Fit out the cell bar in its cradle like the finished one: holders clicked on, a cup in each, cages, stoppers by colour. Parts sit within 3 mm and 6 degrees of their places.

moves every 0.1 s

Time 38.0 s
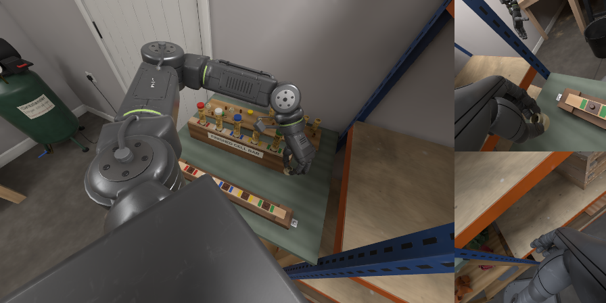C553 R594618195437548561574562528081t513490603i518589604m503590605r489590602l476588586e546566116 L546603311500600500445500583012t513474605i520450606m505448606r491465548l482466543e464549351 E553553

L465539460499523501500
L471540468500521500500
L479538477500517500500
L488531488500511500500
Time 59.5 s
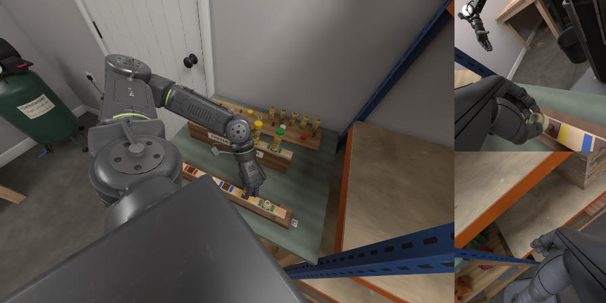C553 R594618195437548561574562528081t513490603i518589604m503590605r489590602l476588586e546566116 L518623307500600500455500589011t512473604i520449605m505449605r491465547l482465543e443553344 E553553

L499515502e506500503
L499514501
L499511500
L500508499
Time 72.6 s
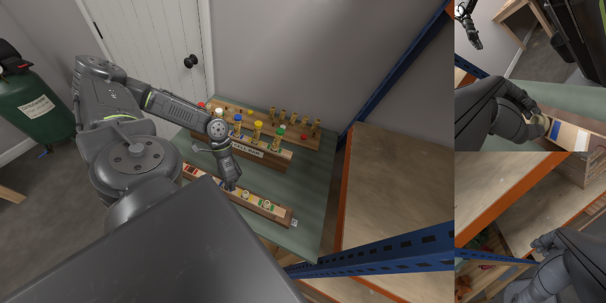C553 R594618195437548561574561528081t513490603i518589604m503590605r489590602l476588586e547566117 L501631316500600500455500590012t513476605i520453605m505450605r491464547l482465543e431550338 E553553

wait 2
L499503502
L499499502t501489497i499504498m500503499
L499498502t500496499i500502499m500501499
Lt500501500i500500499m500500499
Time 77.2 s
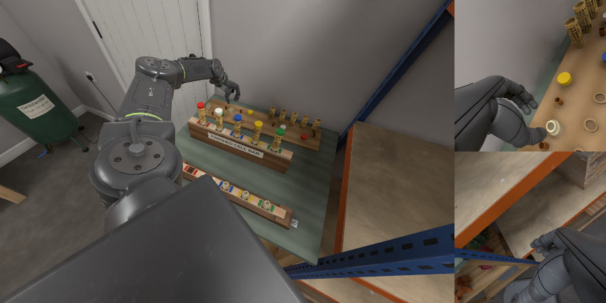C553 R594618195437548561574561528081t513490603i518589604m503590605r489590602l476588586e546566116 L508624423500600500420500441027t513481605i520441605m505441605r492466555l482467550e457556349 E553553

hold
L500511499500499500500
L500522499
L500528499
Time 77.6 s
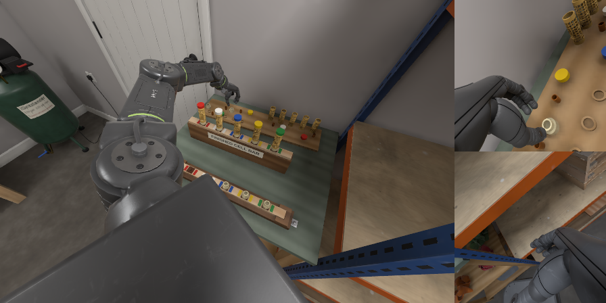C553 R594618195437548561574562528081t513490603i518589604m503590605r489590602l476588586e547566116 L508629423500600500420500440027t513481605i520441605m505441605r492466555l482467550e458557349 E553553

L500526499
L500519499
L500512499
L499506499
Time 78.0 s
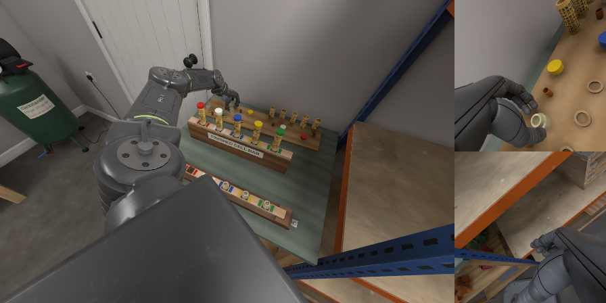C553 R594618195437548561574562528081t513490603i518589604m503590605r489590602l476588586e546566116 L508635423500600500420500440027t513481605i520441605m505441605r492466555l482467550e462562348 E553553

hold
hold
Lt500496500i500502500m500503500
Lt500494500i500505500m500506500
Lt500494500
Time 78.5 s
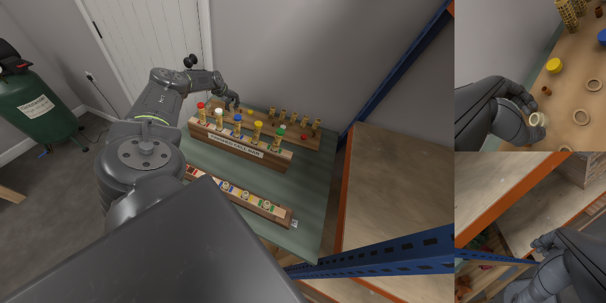C553 R594618195437548561574562528081t513490603i518589604m503590605r489590602l476588586e546566116 L508636423500600500420500440022t513478605i520442605m505443606r492466555l482467550e462563348 E553553

Lt500495500i500505500m500506500
Lt500495500i500505500m500506500
Lt500499499i500505500m500501499
Li500505500m500500499
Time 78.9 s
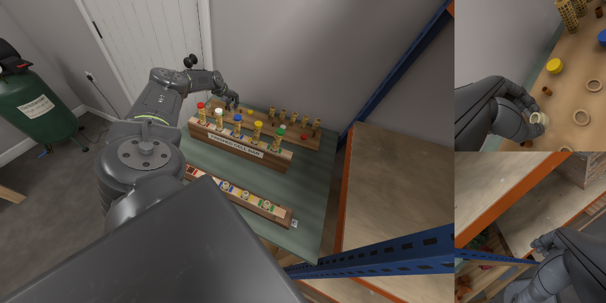C553 R594618195437548561574562528081t513490603i518589604m503590605r489590602l476588586e546566116 L508636423500600500420500440014t513475605i520448605m506447606r492466555l482467550e462563348 E553553

Li500505500
Lt500494499i499501499m500503499
Lt501489498i499502499m500505499r500500499l500500499
L499498499r500500497l501500498
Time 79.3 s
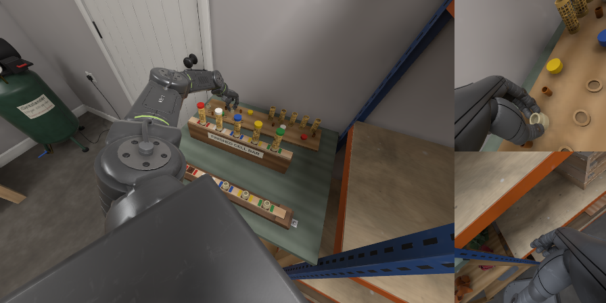C553 R594618195437548561574562528081t513490603i518589604m503590605r489590602l476588586e546566116 L508636423500600500420500440013t513475605i520450605m506447605r492466555l482467550e462563348 E553553

L500490499500501500500t501491498i499503499
L500479498500503500500m499506498l501499498
L498463492500507500500r500500498l501500498
L496451484500511500500r500500498
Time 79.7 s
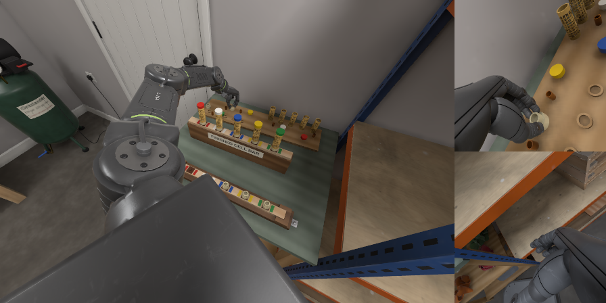C553 R594618195437548561574562528081t513490603i518589604m503590605r489590602l476588586e546566115 L508630422500600500418500442012t513473605i520449605m505447606r492466552l483467547e459559348 E553553

L493445475500514500500r500500498l500500498
L492444468500516500500t501491498i499505499m500507497r500500498l500500498
L490446462500516500500t501490497i499505498r500500498
L490448458500516500500m500508496r500500498l500499498
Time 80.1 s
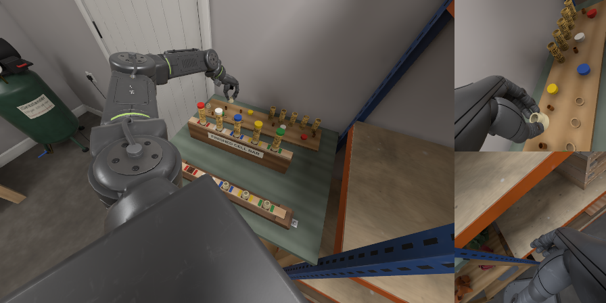C553 R594618195437548561574562528081t513490603i518589604m503590605r489590602l476588586e547566116 L506612413500600501410500457012t513473605i519449605m505447606r492466550l482467545e445551345 E553553

L489451454499516500500r500499498
L489453451499517500500t501489497
L488456449499517500500i500504499l500499499
Re500500500 L487459447499517500500e468498477
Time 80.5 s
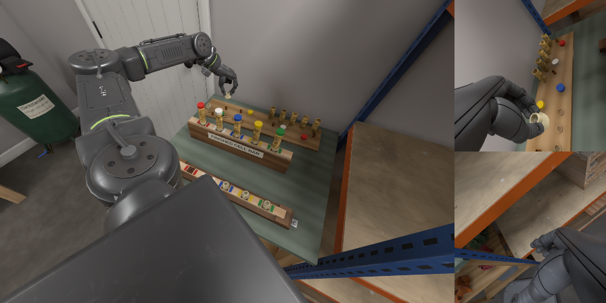C553 R594618195437548561574562528081t513490603i518589604m503590605r489590602l476588586e547566116 L502596398500600501403500475012t513474605i519450605m505448606r492465548l482466544e431547338 E553553

L487463445499517500500
L487466443499517500500r500499499
L486472441499517500500
L485478439498516500500
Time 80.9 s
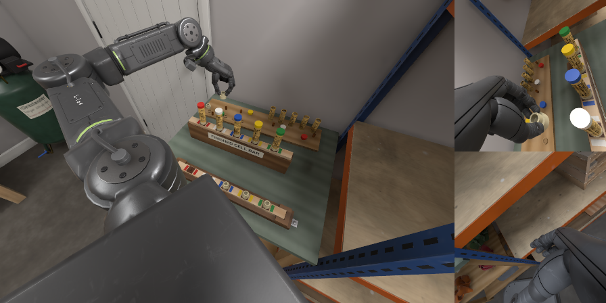C553 R594618195437548561574562528081t513490603i518589604m503590605r489590602l476588586e547566116 L498584379500600502400500494012t513474605i520450605m505447606r492465547l482465543e421547329 E553553

L485490438498516500500
L485502437498516500500
L486515438499517500500e477506469
L487524441499517500500e479506469
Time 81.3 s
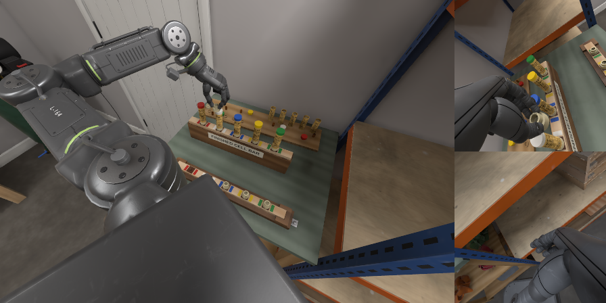C553 R594618195437548561574561528081t513490603i518589604m503590605r489590602l476588586e547566116 L493583358500600501401500513012t513474605i520450605m505447606r492465547l482465543e412548319 E553553

L487532444499517500500e483508471
L488537447499517500500
L488542449499517500500
L489545452499517500500
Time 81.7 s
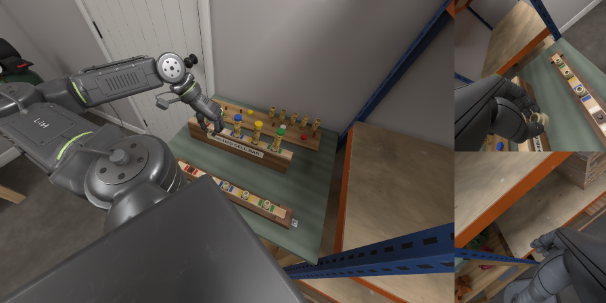C553 R594618195437548561574561528081t513490603i518589604m503590605r489590602l476588586e547566116 L489595340500600501405500532012t513474605i520450605m505447606r492465547l482465543e406550309 E553553

L490548457499516500500
L491550462499516500500
L493548472499514501500e501502502
L495543481499512501500
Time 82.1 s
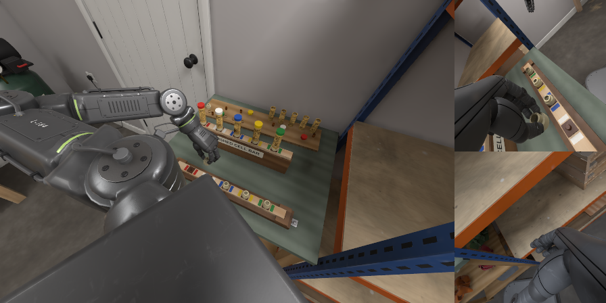C553 R594618195437548561574561528081t513490603i518589604m503590605r489590602l476588586e547566116 L486612326500600501413500549012t513474605i520450605m505447606r492465547l482465543e405550306 E553553

L498533491
L499524496500504500500
L500514499
Lt500491497i499503499r499499500
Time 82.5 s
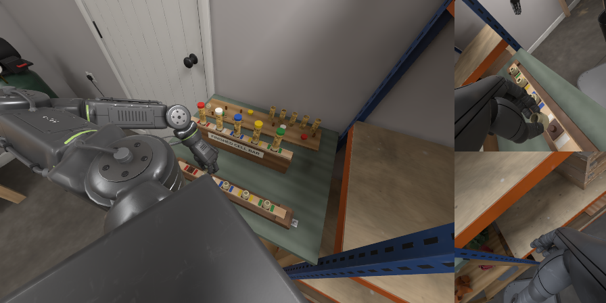C553 R594618195437548561574561528081t513490603i518589604m503590605r489590602l476588586e547566116 L485622324500600500416500555012t513474605i520450605m505447606r492465547l482465543e406550309 E553553

Lt500493498i499502499m500507497
hold
Lr500500501
Ll500500501
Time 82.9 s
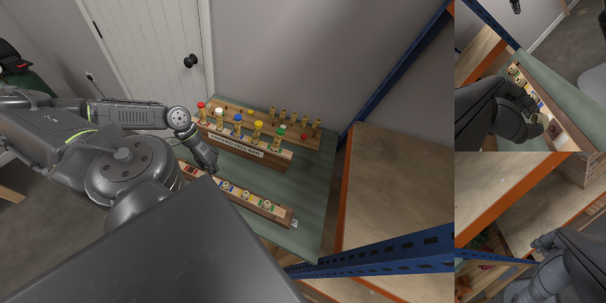C553 R594618195437548561574561528081t513490603i518589604m503590605r489590602l476588586e547566116 L485622324500600500416500555013t512474605i520449605m505447606r491464547l482465543e406550309 E553553

hold
hold
L501500500
hold
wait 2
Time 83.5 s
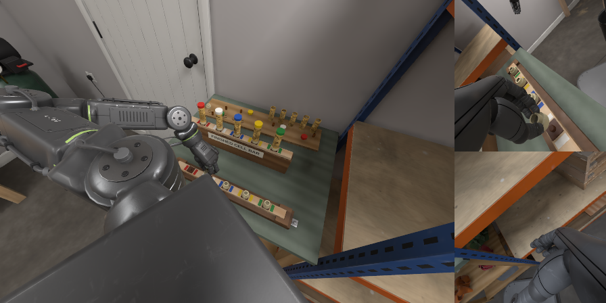C553 R594618195437548561574561528081t513490603i518589604m503590605r489590602l476588586e547566116 L485622324500600500416500555013t512474605i520449605m505447606r491464548l482465544e406550309 E553553

L499506501
L497511502
L497515502
L498514502
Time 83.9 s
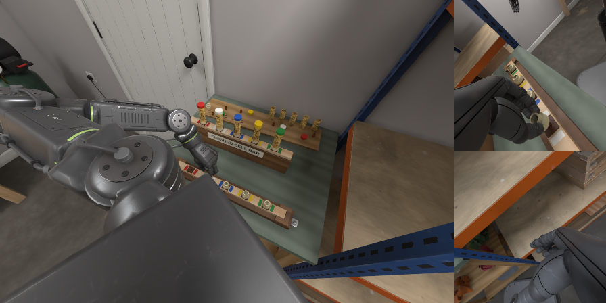C553 R594618195437548561574561528081t513490603i518589604m503590605r489590602l476588586e547566116 L485626324500600500416500555013t512474605i520449605m505447606r491464548l482465544e407550310 E553553

L500511501
L500508500
L500506499
L500506500
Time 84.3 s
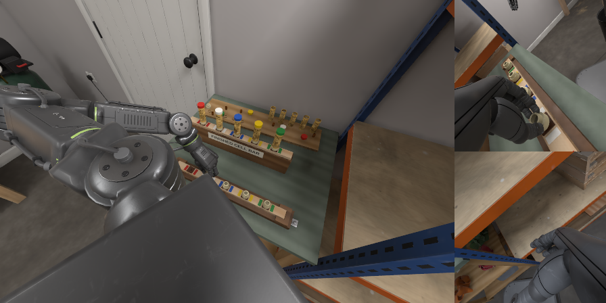C553 R594618195437548561574561528081t513490603i518589604m503590605r489590602l476588586e547566116 L484629324500600500416500555013t512474605i520449605m505447606r491464548l482465544e408551312 E553553

L500507500
L500509500499500500500e501505502
L500511500t500491498e502506503
L499512501t501490497m500508496r500500499l500500499e502503504
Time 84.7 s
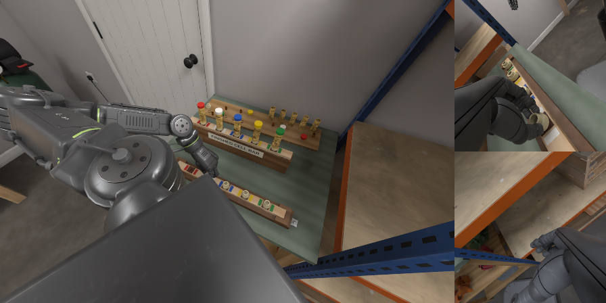C553 R594618195437548561574561528081t513490603i518589604m503590605r489590602l476588586e547566116 L485631325500600500416500555013t512474605i520450604m505448605r491464548l482465544e408552313 E553553

L499511501t502489497i500502500e503501505
Lt502487496i500504499m500506498
hold
hold
L499502501
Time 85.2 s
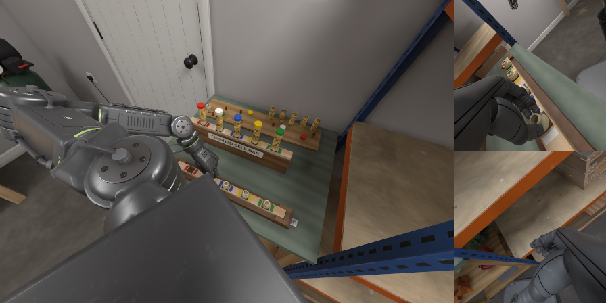C553 R594619195437548561574561528081t513490603i518589604m503590605r489590602l476588586e547566117 L485631325500600500416500555012t512475604i520451604m506448605r491464547l481465543e408552314 E553553

L499498501t501490498i499502500m500504499
L499497501t500497500i500501500m500502500
Lt500501500i500500499m500500499
Lt500502500i500499499m500499499
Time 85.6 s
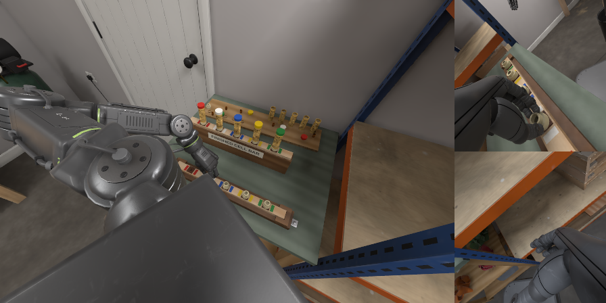C553 R594618195437548561574561528081t513490603i518589604m503590605r489590602l476588586e547566116 L485631324500600499416500555014t512475605i520449604m506447606r491464547l481465543e408552312 E553553

Lt500503500m500499499
Li500499500m500498500
Li500499500
Lm500499500
L500498500t500502500i500498500m500498500
